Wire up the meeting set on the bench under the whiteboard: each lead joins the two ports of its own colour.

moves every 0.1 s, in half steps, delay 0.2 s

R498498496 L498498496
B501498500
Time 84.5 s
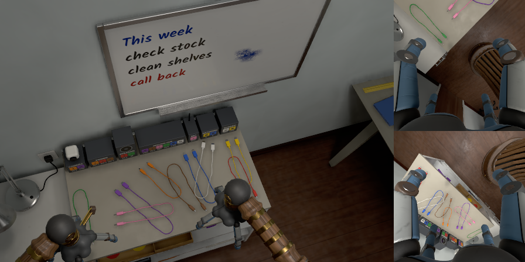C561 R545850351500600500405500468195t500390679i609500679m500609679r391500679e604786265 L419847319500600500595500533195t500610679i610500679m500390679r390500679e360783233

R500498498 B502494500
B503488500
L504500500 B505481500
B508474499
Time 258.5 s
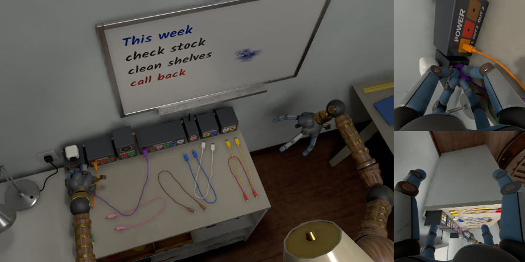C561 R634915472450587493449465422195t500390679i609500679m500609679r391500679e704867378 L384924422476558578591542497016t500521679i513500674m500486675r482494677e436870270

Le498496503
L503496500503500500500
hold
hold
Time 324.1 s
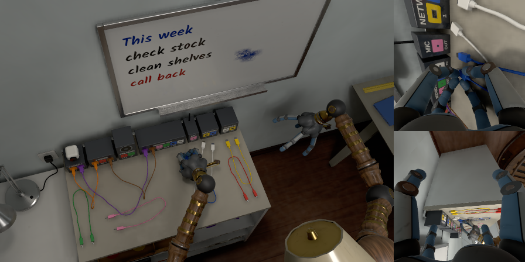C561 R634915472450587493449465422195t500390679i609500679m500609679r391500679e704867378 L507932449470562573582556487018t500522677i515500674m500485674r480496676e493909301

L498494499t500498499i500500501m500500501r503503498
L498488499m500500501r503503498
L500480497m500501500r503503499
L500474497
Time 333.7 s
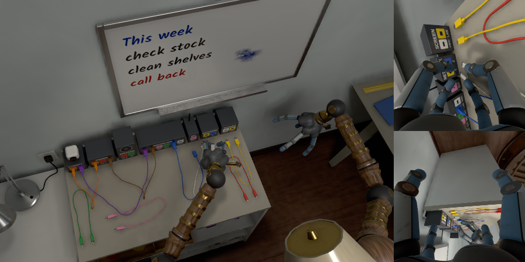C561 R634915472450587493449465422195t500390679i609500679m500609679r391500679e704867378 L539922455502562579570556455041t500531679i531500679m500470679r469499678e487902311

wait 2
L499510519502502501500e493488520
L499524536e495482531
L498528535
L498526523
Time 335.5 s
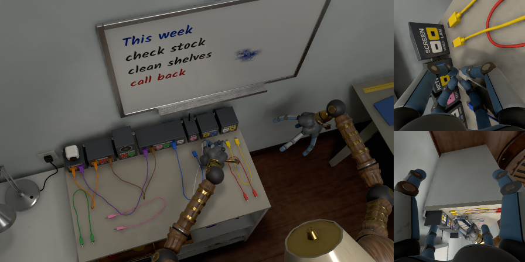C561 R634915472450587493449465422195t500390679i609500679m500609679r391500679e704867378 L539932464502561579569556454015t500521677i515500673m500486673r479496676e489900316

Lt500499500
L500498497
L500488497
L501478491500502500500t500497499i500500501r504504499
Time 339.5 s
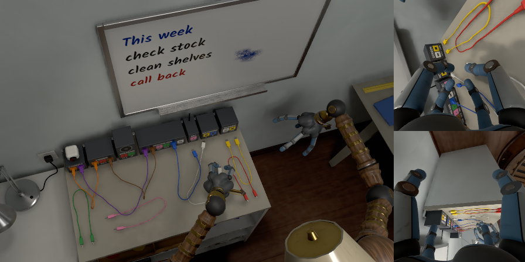C561 R634915472450586493449465422195t500390679i609500679m500609679r391500679e704867378 L547918424514561578562556445042t500531679i530500679m500469679r469500679e486911286

L486484502499490502500t500498500i498500500m500502500r502500499
L470472511497478500500t500497499i496500499m500504499r505500498
L464478524497472500500t500498500i499500500m500501500r502500500
L460488533497468500500t500498499i496500499m500503499r504500499e523496548
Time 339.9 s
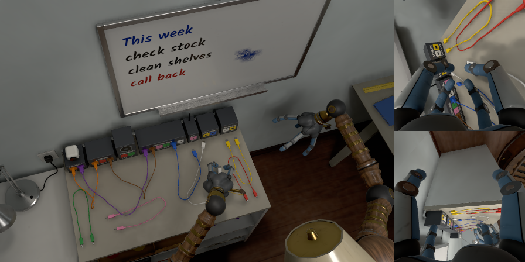C561 R634915472450587493449465422195t500390679i609500679m500609679r391500679e704867378 L543915426508562578566555449039t500529679i529500679m500471678r471500678e489911288

L456496538497464500500t500494497i491500496m500508496r508500496e513490555
L454500541497464500500t500500501i501500501m500500501r499500501e509486560
L455506544497464500500e506482561
L456512545497466500500i506500502e504476561
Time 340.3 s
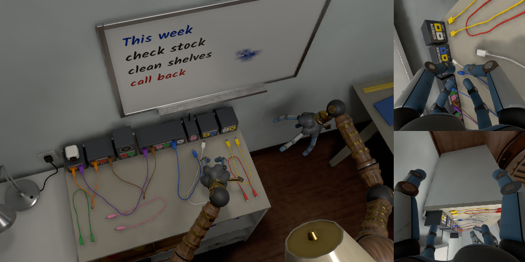C561 R634915472450587493449465422195t500390679i609500679m500609679r391500679e704867378 L533914434488565575577554466030t500525677i523500677m500476676r476500676e492910299

L457518543498468499500r498500501e504476557
L463522540498472499500m500499500r499500500e504480549
L472526529500480500500
L481524521500490500500
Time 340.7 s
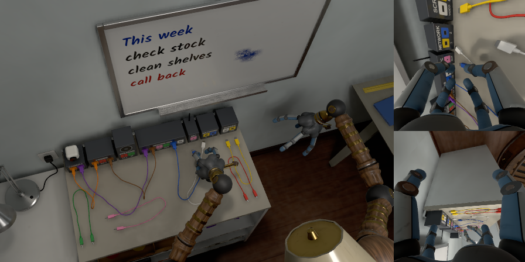C561 R634915472450587493449465422195t500390679i609500679m500609679r391500679e704867378 L524918444471567568583553484037t500529679i529500679m500472679r472500679e493905311

L490518510500496500500
L496508502
hold
hold
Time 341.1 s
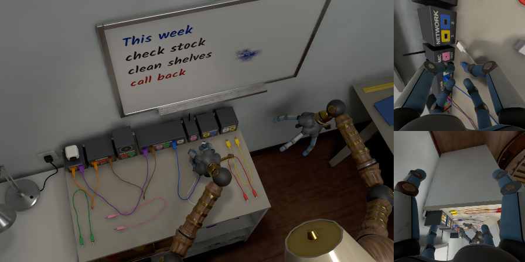C561 R634915472450587493449465422195t500390679i609500679m500609679r391500679e704867378 L521922448467567567584553488038t500529679i529500679m500471679r471500679e494904314

hold
L488514514
L481528528
L482532529
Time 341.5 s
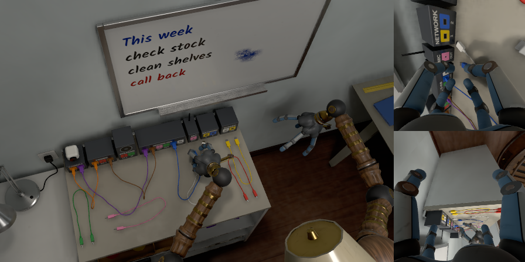C561 R634915472450586493449465422195t500390679i609500679m500609679r391500679e704867378 L520924449467567567584553488038t500529679i529500679m500471679r471500679e494904314

L488528521501502498500e493492510
L493522510
L497516500
L500510497
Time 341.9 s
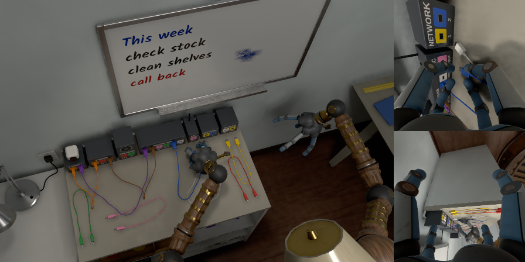C561 R634915472450587493449465422195t500390679i609500679m500609679r391500679e704867378 L517930454468567567584553488038t500529679i529500679m500471679r471500679e493903315

hold
Lt500503500
Lt500498500i498500500m500503500r502502500
Lt500497501i496500500m500505500r504502500
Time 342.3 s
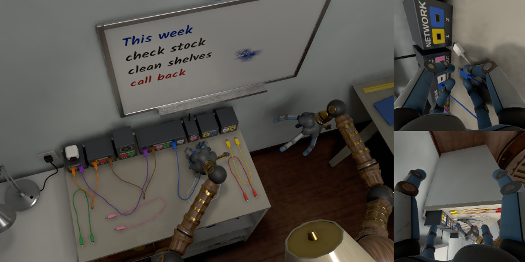C561 R634915472450586493449465422195t500390679i609500679m500609679r391500679e704867378 L517931454468567567584552488035t500527678i529500679m500471679r473499678e494903315

hold
L498502499t500502501i495500500m500505500r500501501
Li495500500m500505500r498501500
Li495500500
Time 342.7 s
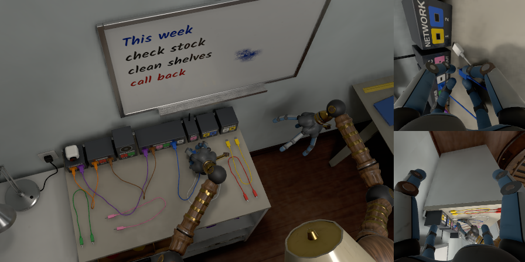C561 R634915472450587493449465422195t500390679i609500679m500609679r391500679e704867378 L517932454468567567584552488027t500523678i524500679m500477679r475499679e494903315

Lt500497499i497500498m500504497r505501498
Lt500493498i493500495m500508495r510502496
Lt500490496i489500493m500512493r515502494
Lt500493497i493500496m500507496r511502495
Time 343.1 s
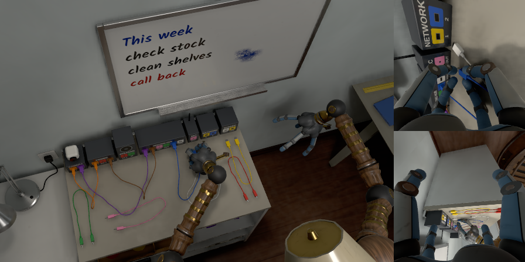C561 R634915472450587493449465422195t500390679i609500679m500609679r391500679e704867378 L517932454468567567584552488020t500522678i519500677m500482677r476498678e494903315

L498500496t500498499i501500501m500499501r505505498
Li506500503m500494503r502507499
L500498497
Lm500497501
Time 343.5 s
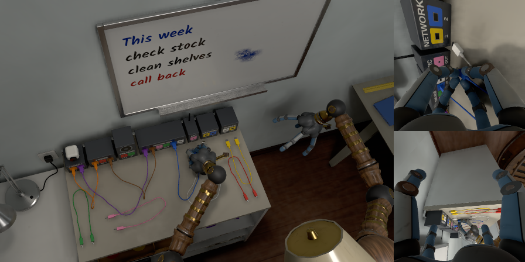C561 R634915472450587493449465422195t500390679i609500679m500609679r391500679e704867378 L517932454468567567584553488016t500521678i517500675m500485675r477496678e494903315

hold
Lr505505498
hold
L500494497
L500486497
L498478499
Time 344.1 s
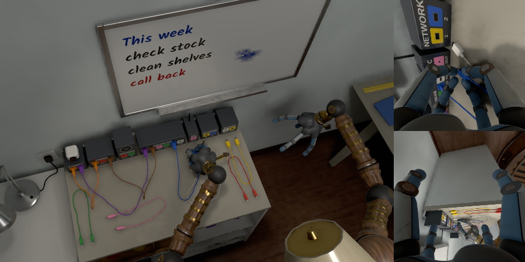C561 R634915472450587493449465422195t500390679i609500679m500609679r391500679e704867378 L517932454468567567584552488019t500522678i519500676m500483676r477498678e494903315

L498474499
L500472497
L500474497
L498482499e492490511
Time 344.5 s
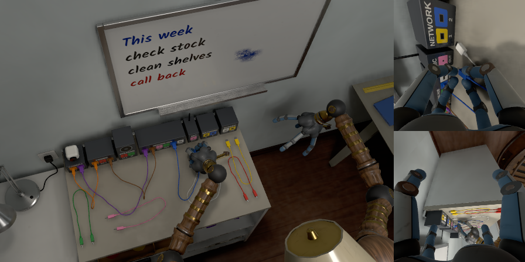C561 R634915472450587493449465422195t500390679i609500679m500609679r391500679e704867378 L517927454468567567584552488019t500522678i519500676m500483676r477498678e493902316

L498490499
hold
hold
hold
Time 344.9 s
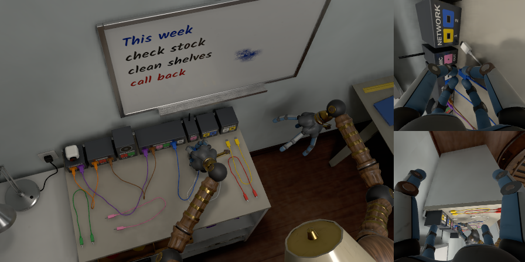C561 R634915472450587493449465422195t500390679i609500679m500609679r391500679e704867378 L517924454468567567584552488019t500522678i519500676m500483676r477498678e492901317

L516488499t500495497i496500498m500504498r509505496
L532478503502502501500t500492496i492500496m500508496r513505494
L549478507504502501500
L559486510504502501500t500492496e517486531
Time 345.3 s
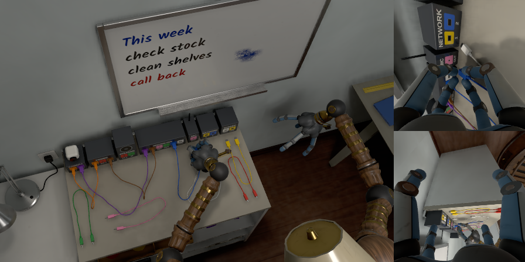C561 R634915472450587493449465422195t500390679i609500679m500609679r391500679e704867378 L522922455468566568584553488014t500521678i514500674m500488674r478497678e493901319

L567494513504504501500e519484535
L569500514504504501500e525488534
L563504515504504501500
L553506515r511508494
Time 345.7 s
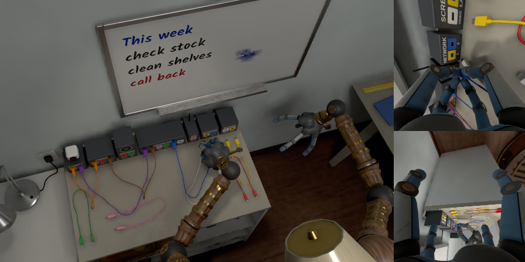C561 R634915472450587493449465422195t500390679i609500679m500609679r391500679e704867378 L536921458469564570583554487011t500521677i512501673m499490673r479496677e498898325

L537508514503502500500
L521510512
L509508509
L505504503500502500500
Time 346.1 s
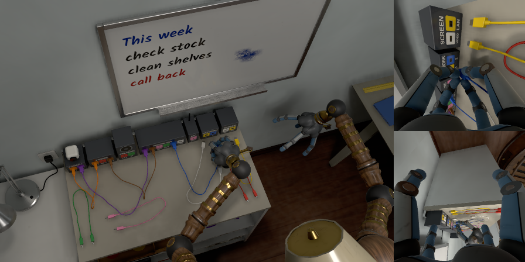C561 R634915472450587493449465422195t500390679i609500679m500609679r391500679e704867378 L544923462470563572583554487011t500521677i512501673m499490673r479496677e503897330

hold
L501498498t500492496r510509495
L500498500
hold
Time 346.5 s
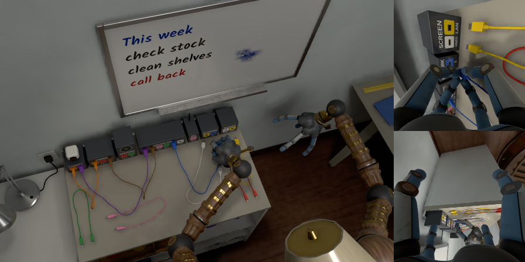C561 R634915472450587493449465422195t500390679i609500679m500609679r391500679e704867378 L546924463470563572583554487011t500521677i512501673m499490673r479496677e503897330

hold
hold
L494498513501498496500
L488500531499496492500e499476529
L486498534497496490500t500491495r510510495
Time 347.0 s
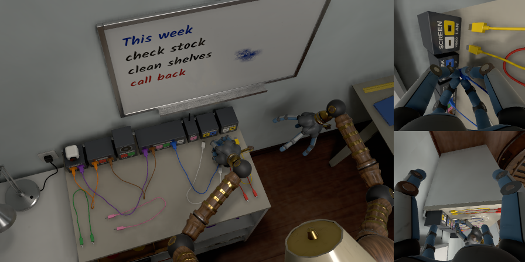C561 R634915472450587493449465422195t500390679i609500679m500609679r391500679e704867378 L545924464471563572584553487011t500521677i512501673m499490673r479496677e504896331

L489498529497496493500t500490495i497499499m501503499r512510494
L493498520498498496500t500491495i498499499m501501499r510510494
L492496511m501501499
L497496505i499499499
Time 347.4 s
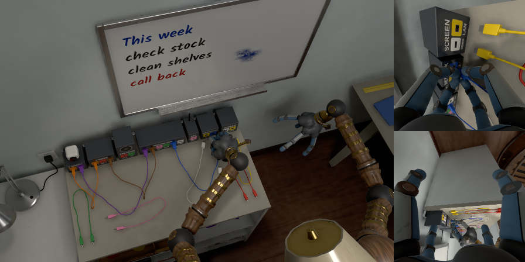C561 R634915472450587493449465422195t500390679i609500679m500609679r391500679e704867378 L543924471472566569586549489010t500520677i512501673m499490673r479497677e504892337

hold
hold
hold
L500498497503500500500
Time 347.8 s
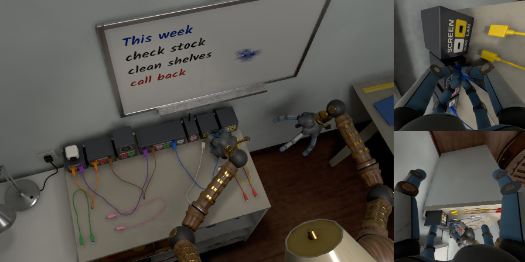C561 R634915472450587493449465422195t500390679i609500679m500609679r391500679e704867378 L543924472472566569587549488010t500520677i512501672m499490672r478497677e504891337

L500498497504502501500
L498498499
L496498502t500491495i498499499m501502499r512510494
L497498505
L497498505
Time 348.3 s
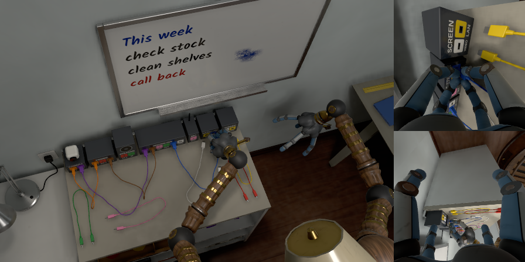C561 R634915472450587493449465422195t500390679i609500679m500609679r391500679e704867378 L542924473472565571586549489010t500520677i512501672m499490672r478497677e504892337

L498498503
L497498505t500490494i497499498m501503498r514510493
L495498507t500488493i494499496m501506496r517511491
L495500507t500486492i491499494m501509494r520511489
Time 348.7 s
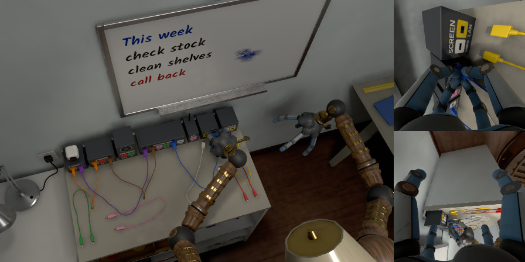C561 R634915472450587493449465422195t500390679i609500679m500609679r391500679e704867378 L542924474472565571586549488010t500520677i512501672m499490672r478497677e504891338

L495502507t500484491i489498493m501511493r523511487
L494502508t500482490i488498492m502512492r526511485
L493500510t500481488i486497491m503513491r528511482
L492502511t500481488
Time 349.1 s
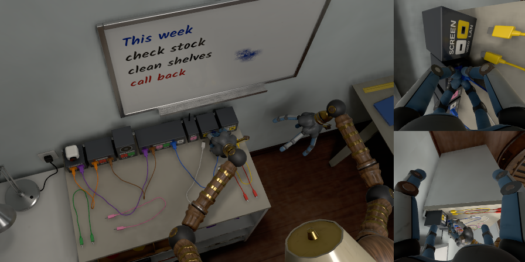C561 R634915472450587493449465422195t500390679i609500679m500609679r391500679e704867378 L542925475472565570586549488005t500519676i508503670m497494670r479496677e505890338

L492504511
L492504511t500482489i488496492m504511492r528512483
hold
Lm504512492r528504483
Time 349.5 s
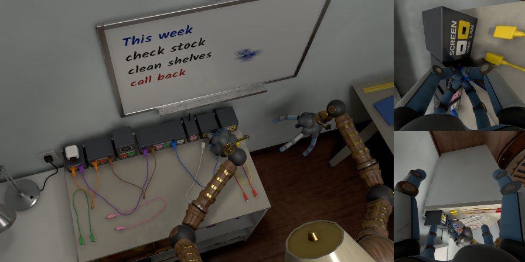C561 R634915472450586493449465422195t500390679i609500679m500609679r391500679e704867378 L542925476472565570586549488005t500519676i507504670m496495669r479496676e505890339

hold
hold
L491502509t500481488i486496490m503514491r528507482
L491500509r529508482
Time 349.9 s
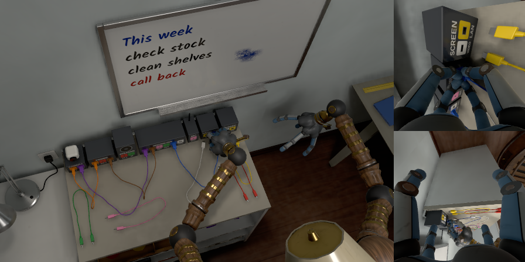C561 R634915472450587493449465422195t500390679i609500679m500609679r391500679e704867379 L542925476472565570586549488004t500518676i507504670m497495669r481493676e505890339

L491500509m503515490
L491500509
hold
hold
Lr529509481
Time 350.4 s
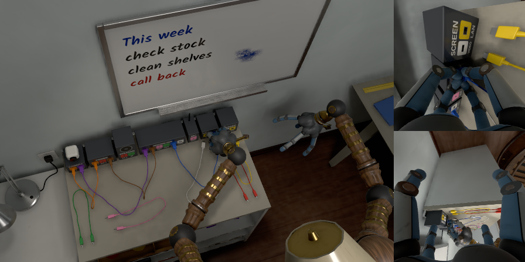C561 R634915472450587493449465422195t500390679i609500679m500609679r391500679e704867379 L542925476473566570586549488004t500518676i507504669m496495669r481493676e505890339

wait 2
L496500502t500484491i490496493m504509494r524510485
L498500499t500489495i494497497m503506497r517507491
L500500497t500496498i498499499m501502499r506503497
L498498496t500501500i500500499m500500499r500501500e498494506
L497496498i501500499m500499499r499501499
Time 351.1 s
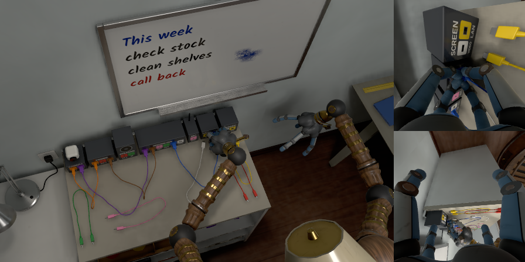C561 R634915472450587493449465422195t500390679i609500679m500609679r391500679e704867379 L542924476472565571586549488005t500519677i508504670m497494670r480492677e505890339

L498494496t500502499i501500499m500498499r499501499
L500488493t500502499i502500500r498501499
L502480490t500504499i503500500m500497500r497501499
L503474485r497501500
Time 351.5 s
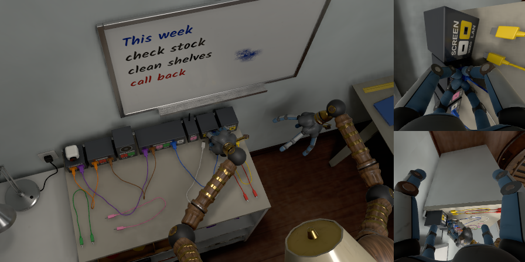C561 R634915472450587493449465422195t500390679i609500679m500609679r391500679e704867378 L542923476472565571586549488009t500521676i509505670m496492669r478493676e504890339

L501470481t500504501i509498504m502489505r496503502
L492470473500508503500t500504502i514497506m503485507r495504502
L482476466500516503500t500504502i515496507m503484508r495505502
L469486464500522503500t500504502i511497506m502488506e452518457
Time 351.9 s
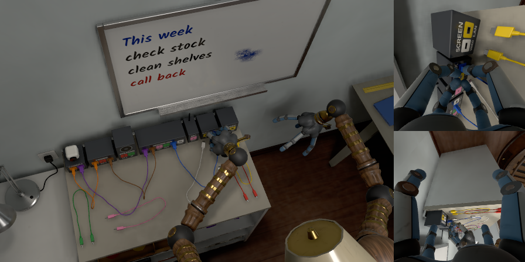C561 R634915472450586493449464422195t500390679i609500679m500609679r391500679e704867378 L542917472474565572586550486023t500526677i517503673m498483673r474496677e502891336

L463496462502528504500i507498503m501493503r498502501e447520446
L460504463502530504500i504499502m501496502r499501501e450524438
L461508465502530504500r499501501e455520439
L463512469502530504500e458516441
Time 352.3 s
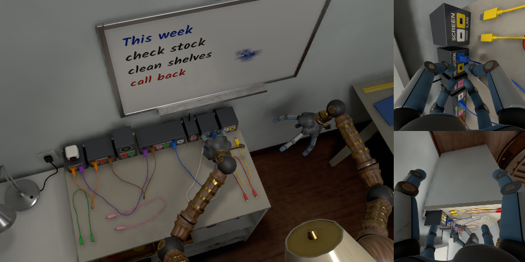C561 R634915472450586493449465422195t500390679i609500679m500609679r391500679e704867378 L534916463489563577579553468039t500530679i529500678m500471678r470499679e491897324

L463516472502528504500m500499500e462512446
L472524481503520502500e470508462
L481524492502514501500e480502479
L490516498e490498493
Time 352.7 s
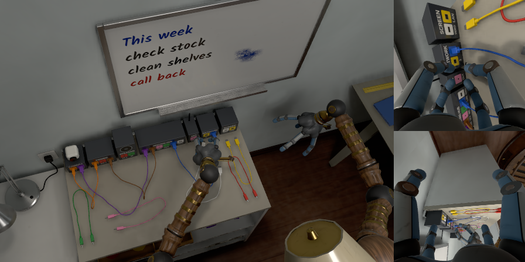C561 R634915472450586493449465422195t500390679i609500679m500609679r391500679e704867378 L528920458500561579571556457040t500530679i530500679m500471679r470500679e483900311

L495506497500502500500
hold
hold
L498498499
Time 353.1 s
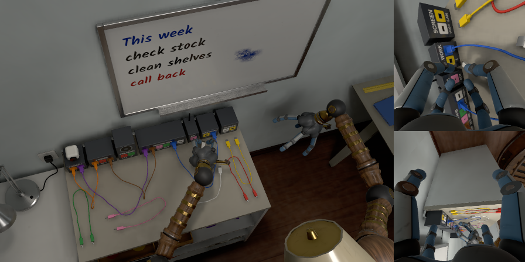C561 R634915472450586493449465422195t500390679i609500679m500609679r391500679e704867378 L527923458503561579569556454040t500530679i530500679m500470679r470500679e482900309

hold
L499500502
L499512516500502500500
L499524533
L499528533500502500500
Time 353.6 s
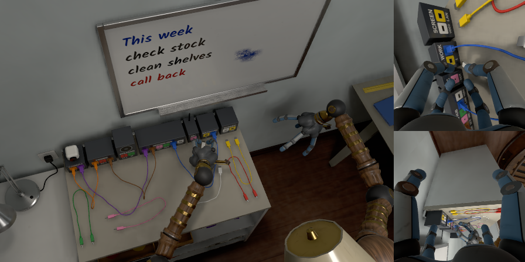C561 R634915472450587493449465422195t500390679i609500679m500609679r391500679e704867378 L527924460503561579569556454040t500530679i530500679m500470679r470500679e482900311

L500526524
L499522512
L499516502
L497508498
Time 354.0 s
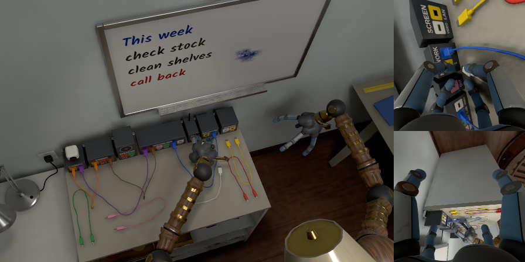C561 R634915472450587493449465422195t500390679i609500679m500609679r391500679e704867378 L527930466504562579568556453040t500530679i530500679m500470679r470500679e483898315

Lt500498500i498500500m500502500r502501500
L498506499t500496500i495500500m500505500r504501500
Lr504501500
L500506497t500497501i495500500m500505500r504501501
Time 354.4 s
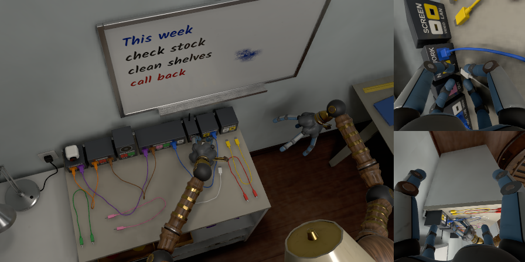C561 R634915472450587493449465422195t500390679i609500679m500609679r391500679e704867378 L527931466504561579568556453035t500527678i528500679m500472679r473499678e484898315

Lt500497501i495500500m500505500r504501501e494494505
Lt500502501i495500500m500505500r499502500
Lt500499499i496500498m500504498r505503497
Lt500496497i492500495m500508495r510503494
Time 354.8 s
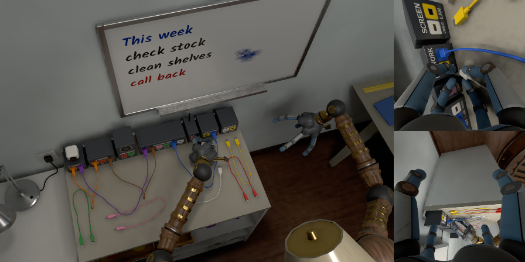C561 R634915472450586493449465422195t500390679i609500679m500609679r391500679e704867378 L527932466504561579568556453026t500523679i523500679m500477679r476498680e483898315

Lt500492496i489500493m500511493r514502493
hold
Lt500494497i496500498m500504498r509505496
L498492496t500498499i504500502m500496502r502508499
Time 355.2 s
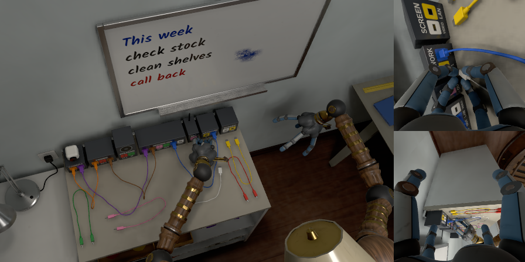C561 R634915472450587493449465422195t500390679i609500679m500609679r391500679e704867378 L527932466504561579568556453015t500521677i513500674m500486674r480495677e483898315

L500486493t500499499i506499503m501494503r502506499
L502478490t500498500r502505499
L502472490t500497499r504502499
L502472490i501500501m500499501
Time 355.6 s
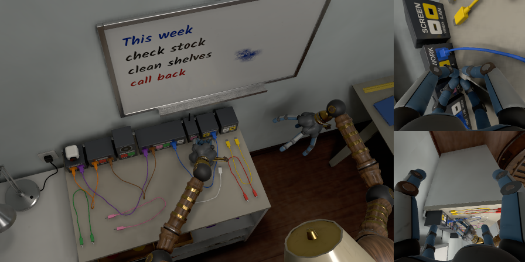C561 R634915472450587493449465422195t500390679i609500679m500609679r391500679e704867378 L527930465504562579568556453019t500523678i516500675m500484675r479496677e483898314

L502474490
L501482491
hold
hold
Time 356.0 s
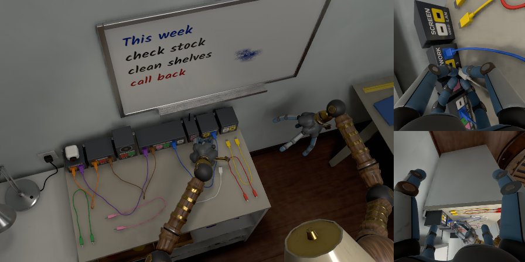C561 R634915472450586493449465422195t500390679i609500679m500609679r391500679e704867378 L528925463504561579568556453021t500523678i518500676m500482676r480496678e482898314

hold
hold
L485486487500494497500t500494497i496500498m500504498r508502496
L470476477501484496500t500492496i492500496m500508496r511502494
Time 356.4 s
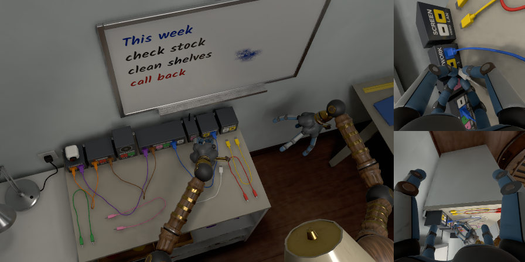C561 R634915472450587493449465422195t500390679i609500679m500609679r391500679e704867378 L528925463504561579568556453021t500523678i518500676m500482676r480496678e482898314

L459480471502476494500r511502494e509516480
L454488468500474493500t500491495i492500495m500508495r513506493
L448496466501472491500t500489494i492500495m500508495r514507492
L448500466503470492500t500487493i490499493m500510493r517507490
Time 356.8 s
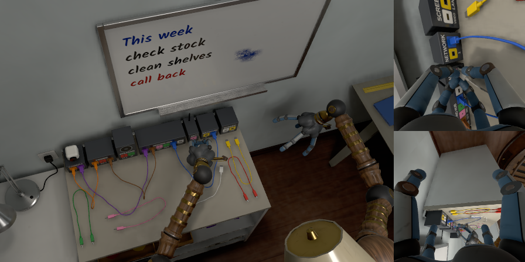C561 R634915472450586493449465422195t500390679i609500679m500609679r391500679e704867378 L519921458494561579577552465013t500521677i511501673m500488673r483493676e484902308

L449504469502470494500t500486492i488499493m501512493r519507488e524520476
L454506475503472495500t500484491i487498491m501514491r522508486e520514482
L463510486502478497500t500486491i490497493m501512492r520508487
L475512494501486498500t500485491i491496494m501513491r521508486
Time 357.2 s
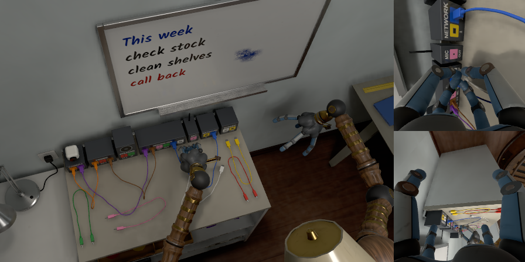C561 R634915472450586493449465422195t500390679i609500679m500609679r391500679e704867378 L507922451480560577587548485009t500519677i504504669m499490672r484492675e489907301

L485510497501492498500t500490494i500496500m500507496r514509492
L490506498501496498500
hold
L497498498500498500500t500489494i498496499m500508495r515508491
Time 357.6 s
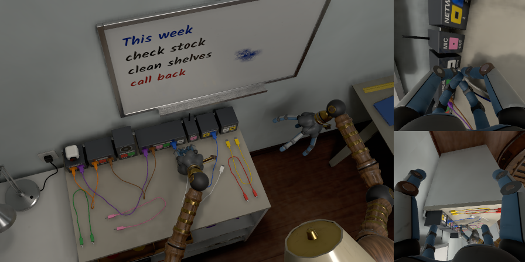C561 R634915472450587493449465422195t500390679i609500679m500609679r391500679e704867378 L503924451476560576588547490010t500520676i505504668m500490672r484492675e491909300

hold
hold
L496500509501494491500
L493502520503488482500
